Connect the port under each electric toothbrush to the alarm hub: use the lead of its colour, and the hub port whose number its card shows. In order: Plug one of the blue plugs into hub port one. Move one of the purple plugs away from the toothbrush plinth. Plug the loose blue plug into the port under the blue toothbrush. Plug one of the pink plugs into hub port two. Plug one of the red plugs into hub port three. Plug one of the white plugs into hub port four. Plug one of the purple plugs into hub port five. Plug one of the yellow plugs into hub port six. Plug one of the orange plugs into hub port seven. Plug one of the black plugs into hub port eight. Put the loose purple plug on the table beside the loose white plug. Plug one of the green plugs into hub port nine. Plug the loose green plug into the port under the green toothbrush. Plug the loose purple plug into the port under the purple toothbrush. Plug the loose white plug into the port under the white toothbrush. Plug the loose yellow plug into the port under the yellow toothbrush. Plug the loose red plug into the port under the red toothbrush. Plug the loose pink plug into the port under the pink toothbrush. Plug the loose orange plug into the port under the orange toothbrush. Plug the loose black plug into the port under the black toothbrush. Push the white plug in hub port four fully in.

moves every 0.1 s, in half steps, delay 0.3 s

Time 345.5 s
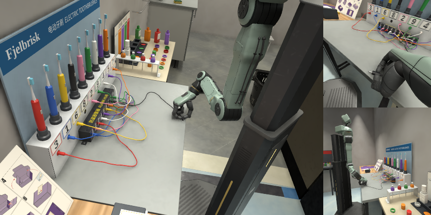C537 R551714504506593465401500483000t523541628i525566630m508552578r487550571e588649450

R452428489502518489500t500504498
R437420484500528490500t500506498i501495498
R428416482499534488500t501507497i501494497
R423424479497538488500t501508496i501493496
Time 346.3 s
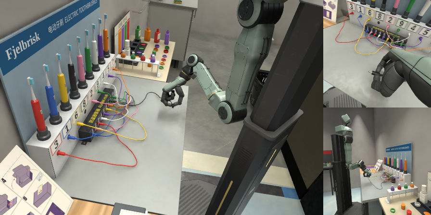C537 R532688499513592463402518509000t523541628i525567630m508554576r487551567e592649447

R415496473497548497500
R418500475500548498500
R422502474500548498500
R424502473500548498500
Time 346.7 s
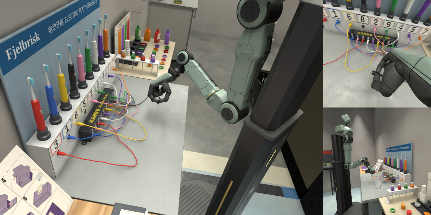C537 R513681493506590457412525541000t523541628i525566630m508554576r487551567e594649449

R424502473500548498500
R421502472500546498500
R421502470500548498500
R419502470500550498500
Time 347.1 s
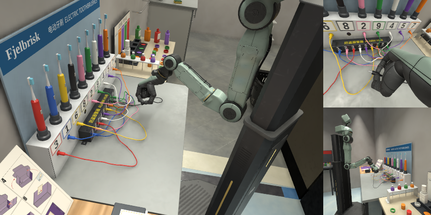C537 R495681487493590457433527569000t523541628i525566630m508554576r487551567e593649453

R417504471500550498500
R419510470499550496500
R419514470497548497500
R425520471497544497500
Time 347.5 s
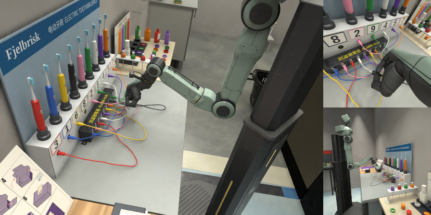C537 R474681480478590463468529590000t523541628i525566630m508554576r487551567e578649458

R432524475499540496500
R441522479499536496500
R451518483500530498500
R464514486500522498500
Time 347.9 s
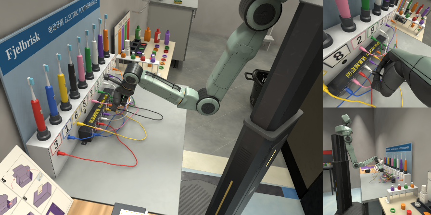C537 R458685475470591470498531595000t523541628i525566630m508554576r487551567e563647458

R478508493500514498500
R491502496
Rt500507497i501493497
R502500501t500505498i500496499
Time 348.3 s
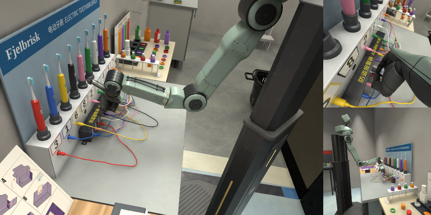C537 R447689471466591478521530593000t523541628i525566630m508554576r487551567e549642456

hold
hold
R498500500500500498500i501495497
R488500501499502494500
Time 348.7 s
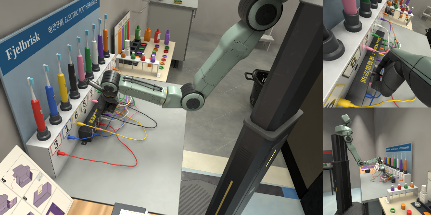C537 R446690471466592479524530592000t523541628i525567631m508554576r487551567e547641455

R476500502498504490500
R468500504497504488500
R470500503497504488500
R476500502
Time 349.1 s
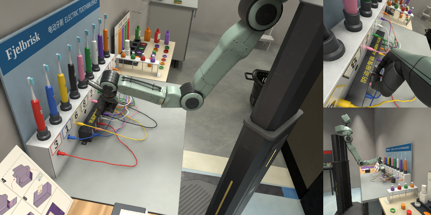C537 R445690471468592478525530592000t523541628i525567631m508554576r487551567e545640456

R480498503
R484498502
R486498501
R488500501
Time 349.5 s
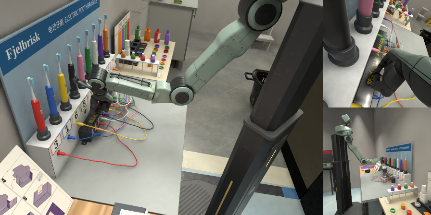C537 R438690471474594477530530591000t523541628i525567631m508554576r487551567e533634456

R488502503500500502500
R492500502503506520500
R496500499506512534500
R500500500506508525500t502505498
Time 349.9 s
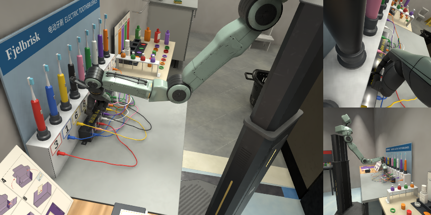C537 R435690472474594477530530591000t523541628i525567631m508554576r487551567e531633456

hold
hold
R498502500
Rt502506497i501494497
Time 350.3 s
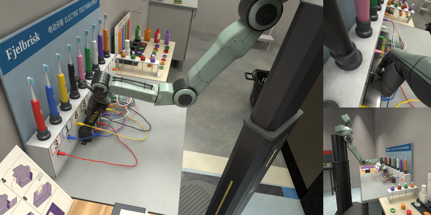C537 R434690472458589482529532590000t522541628i525567631m508554576r487551567e538637455

Rt502507497i501493497
Rt502508496i501493496
Rt502507497i501494497
R496500501500502498500t502513494i502489493m500500501r500500502
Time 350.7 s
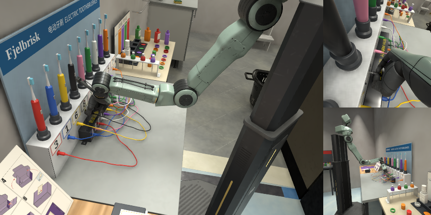C537 R433690472457589482529532590000t522541628i525567631m508554576r487551567e539637455

R490498502499506496500t503520489i504482488m500500502
R486498503499508494500t505526484i506477483m500500501
R483500504499508494500t505527484i506475482
R483500506t505528483m500500499r500500499
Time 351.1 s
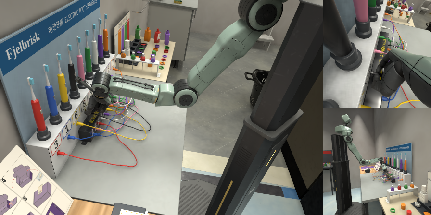C537 R433690472457589483530532590000t522541628i525566631m508554576r487551567e538637455

R481500507t506527484
R481502507498502500500i506474481
Rt505526484
hold
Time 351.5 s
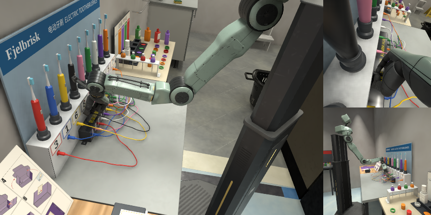C537 R432690472460590484535531588000t521542628i525567631m508554577r487551569e533634455

hold
hold
R487500505
hold
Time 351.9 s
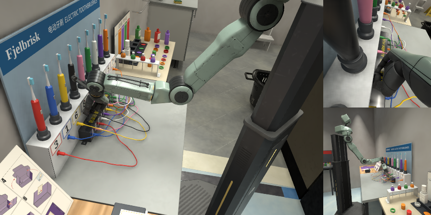C537 R431690472459590484535532588000t519543628i524567632m508554576r487551568e533634455

R485500506500496500500
R485498506500490500500
R487496505500492500500
R486494503500496500500
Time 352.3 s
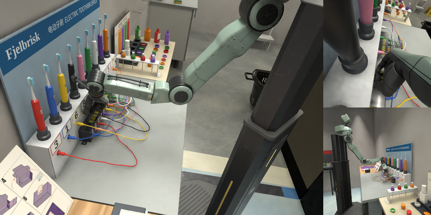C537 R431689472459590484535532588000t518543628i525567632m508554576r487551568e532634455

hold
hold
hold
R488494503t505519489i504480487
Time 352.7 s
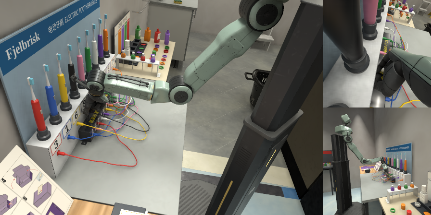C537 R430689472460590482530532590000t518543628i524567632m508554576r487551568e533634455

R492494502t501506498i501494497
R494494501500496500500t500499500i499500500
R496494501500492500500i499501500
R502498500500490498500t501498500
R506500499500488498500i500501499
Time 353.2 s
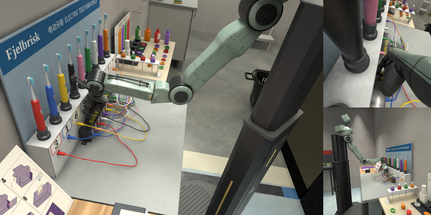C537 R430689473460590482530532590000t518543629i524567632m508554576r487551568e533634455

Rt500496500i500503499
Rt501494500i499509499m500499504r500499504
Rt502492500i499510499m500500507r500497507
Rt503495500i499506499m500500507r500497508
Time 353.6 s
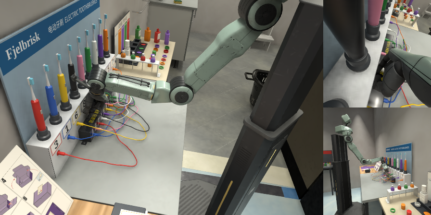C537 R430689473462590479523532592001t518541628i524569632m508554576r487551568e534635456

Rt503499500m500500507r500499506
R502494501m500499506r500500505
R507486502
R519476502m500500502
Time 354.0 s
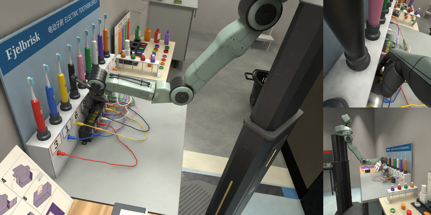C537 R430689472462590478523532592013t522534628i523578631m508553585r487548576e534635456

R533466498
R552456496502498500500m500500501
R569450496504498501500t500498500i500502500
R587452493506496501500t500494500i500505500
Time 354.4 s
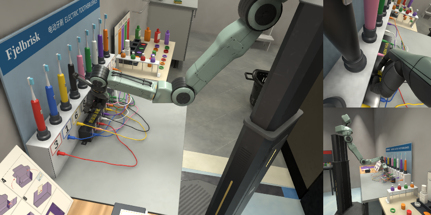C537 R433685473462590479523532592012t522534628i523578631m508552589r487548579e536636456

R597456493510496500500t500491502i499508500
R604460496514494499500t499490502i498510501
R604462497516492500500t496490507i497510506
R604464497516492500500t496490512i498507510
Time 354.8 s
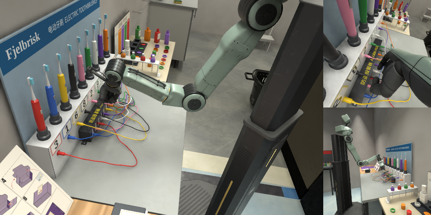C537 R450674472462591482521528594018t522531628i523582631m508552589r487548579e548642455

R602466498516494500500t498490515i498507514
R592468498515494501500t501494510i500503510
R578472498512494499500i500505506
R555482499510496500500
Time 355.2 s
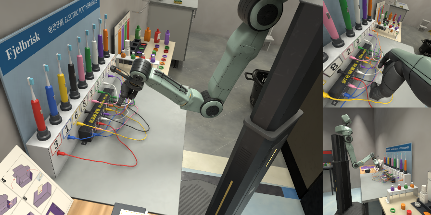C537 R476664472462592492515515598040t519515642i520596642m508552589r487548579e573649455

R533490500
R516496500t500498500
R504500499501500498500
hold
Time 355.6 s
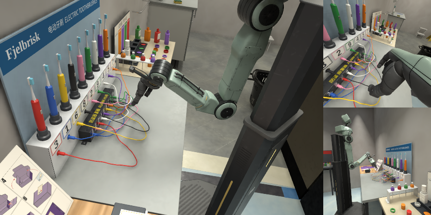C537 R488660472461592497512508599044t520513647i520601648m508552589r487548579e583650456

R500500500500500500500
hold
hold
hold
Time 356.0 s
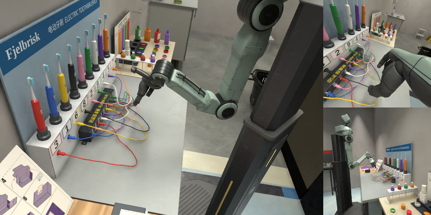C537 R489660471462592498512507599046t520511647i520601648m508552589r487548579e584650456

Rt500499501i500501501
Rt500494502i500507502
Rt500486502i500515501
Rt500481500i500519499
Rt499483498i500516498
hold
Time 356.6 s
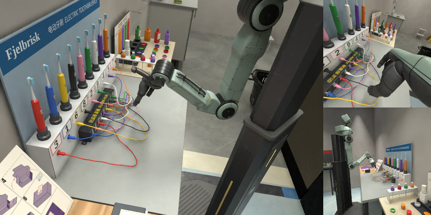C537 R489660472462592498512507599050t520509648i519604650m508552589r487548579e584650456

Rt500496499
hold
hold
hold
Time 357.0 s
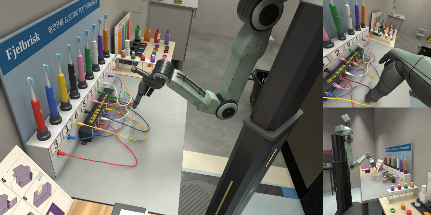C537 R489660472462592498512507599081t519488647i519625648m508552589r487548579e584650456

hold
R490510502499502504500t500507502i500498501
R479524507500504508500t500510502i500495502
R464542513499508515500t500513501i500492502
R450556516499512521500t500512500i500491501
R443566518497514523500t500510500i500490500
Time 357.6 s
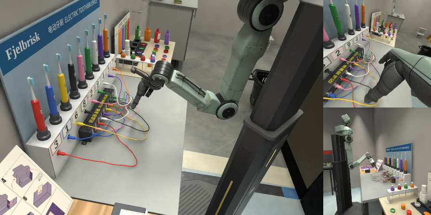C537 R488661472460591498513508599078t520491648i519624649m508552589r487548579e585650456

R437572519498516525500t500509500i500490500
R439570519500516527500t500510500i500490500
R445564517500514525500t500510500i500490500
R452554516501512520500t500510500i500490500
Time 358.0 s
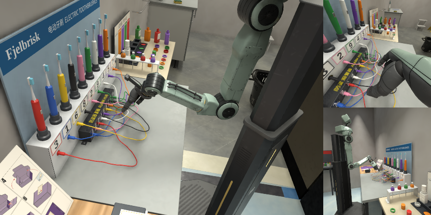C537 R476674476447585501521512597057t520506649i520611650m508552589r487548579e585650456

R460546514500510518500t500509500i500490500
R471532509501508514500t500508500i500490500
R483520504500504508500t500509500i500490500
R490508502501502504500t500509500i501489500
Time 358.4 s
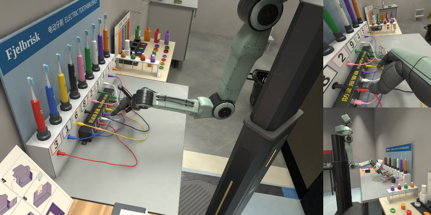C537 R463687480434574508528516595038t520518649i520598650m508552589r487548579e581649456

Rt500510500i501489500
Rt500509500i500493500
Rt500504500i500494500
Rt500500499i500498499
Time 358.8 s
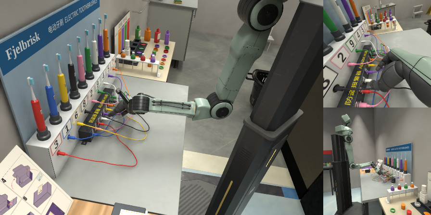C537 R460691481430571510530516594020t520529649i520584650m508552589r487548579e579649456

Rt501510497i502487497m500500498r500500499
Rt500501499i501497499m499500500r500500501
Rt501512497i502488497m500500498r500500498
Rt502521492i504480492m500500496r500500496
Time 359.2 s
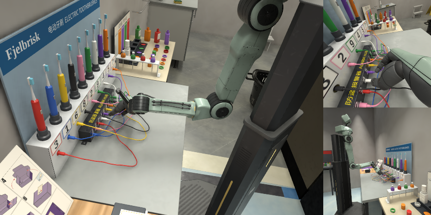C537 R460691481430571510530517594010t520535648i521577650m508552589r487548579e579649455

Rt502526490i504476490
Rt498489504i497512504m500500503r500500503
Rt499487504i498514504m500500503r500500504
R500502500m500500503
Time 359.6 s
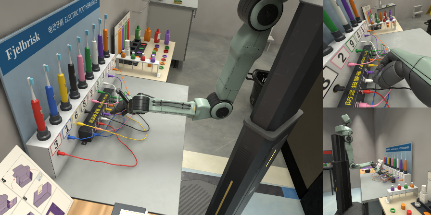C537 R460691481430571510530517594000t521549645i524562646m508552586r487548576e579649455

R494508501i499505501m500500501
R488516501
R480526503
R476534504
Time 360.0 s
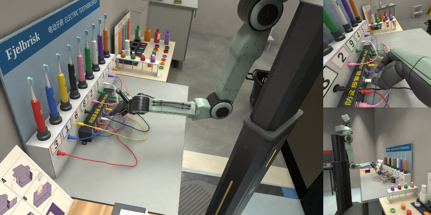C537 R459692481430571510530517594008t520537648i521576650m508552589r487548580e578649455

R474534504
R478534503t500501500
R484528502i500499500
R490524500
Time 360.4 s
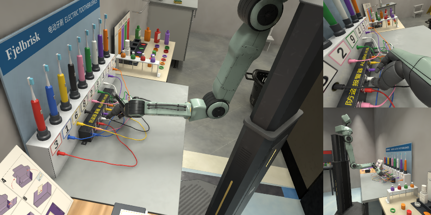C537 R455698482430571510531517594009t520536648i521576650m508552589r487548580e574649455

R494518501
R496512501
R498506500
hold
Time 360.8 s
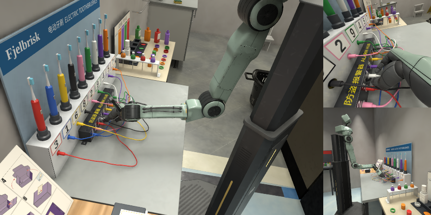C537 R452704482430571510531516594008t520537648i521575650m508552589r487548580e570648455

hold
Rt500503500i501497500
R500500500t500504500i501495500
Rt500504500
Rt500504500i500495500
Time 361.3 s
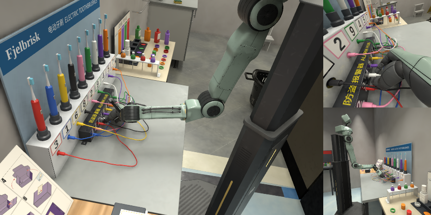C537 R451705482430571510530516594007t520537648i521575650m508552589r487548580e569648455

Rt500499500i500495500
Rt500503499i500497499
Rt501511497i502490496m500500498r500500498
Rt501518495i503484494m500500496r500500496
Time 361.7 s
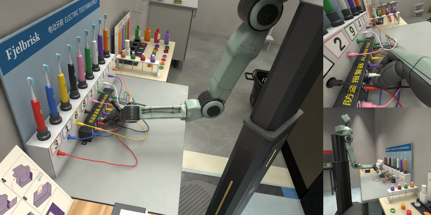C537 R451705482430571510530517594001t520541649i521570651m508552589r487548580e569648455

Rt501519494i503482494
Rm500500496r500500496
Rm500500496r500500497
Rt502518494i503482493m500500496r500500497
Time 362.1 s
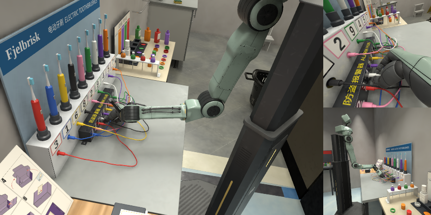C537 R451705482430571510530517594000t520543648i522569650m508552586r487548577e569648455

Rm500500496r500501497
hold
Rm500500496r500501497
R498498500498502500500t504530488i506471487m500501497
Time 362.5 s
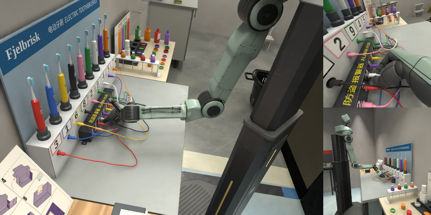C537 R451705482430571510530517594000t519543648i522568650m508552581r487549573e569648455

R496496499496504501500t506544478i509458476r500501498
R492496500494506501500t507546476i510456474
R488496501492508502500r500501498
R486498501490508502500t508545476i510455473m500501499
